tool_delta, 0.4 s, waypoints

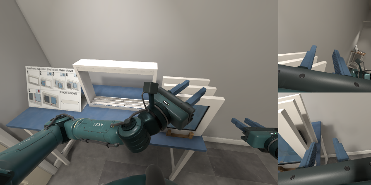R 420 357 266, 9 36 93, 100 -5 -7, 40. L 156 176 248, 80 -23 55, 56 -2 -83, 40. Base. Head 7 38. Camera 575, 0 61 79, 100 0 0

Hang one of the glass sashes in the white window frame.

R461502508496486508500 L399489487532462503500 B500500500
